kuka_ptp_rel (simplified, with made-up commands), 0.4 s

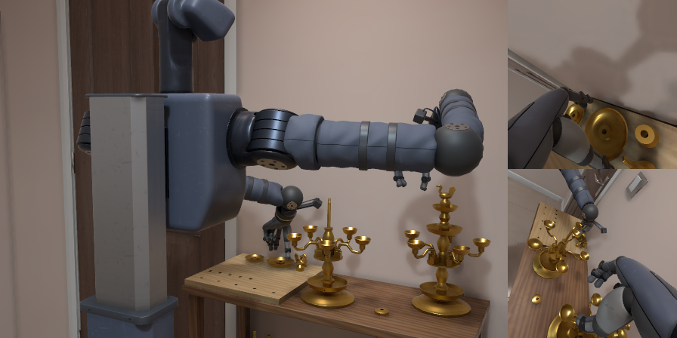R joints 64 84 -49 95 116 -81 -48, 460 -421 343, 0 0 -100, 50 86 0, 53, tips 15 12 124, 24 81 125, 6 81 125, -10 40 66, -21 39 59. L joints 67 -5 -90 45 -144 85 -73, 650 21 64, 0 0 -100, -66 -75 0, 96, tips 15 12 123, 24 -105 124, 7 -106 125, -10 -40 65, -21 -39 59. Torso joints 727. Base. Camera -876 -654 529, 89 45 -12, 45 -89 0

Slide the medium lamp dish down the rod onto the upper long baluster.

R: PTP_REL {A1 -0.01, A2 0.00, A3 0.00, A4 -0.05, A5 0.01, A6 -0.01, A7 -0.04}
R: GRIP(53.4)
L: PTP_REL {A1 -0.32, A2 -0.56, A3 -0.21, A4 -1.29, A5 -0.10, A6 -0.79, A7 -0.14}
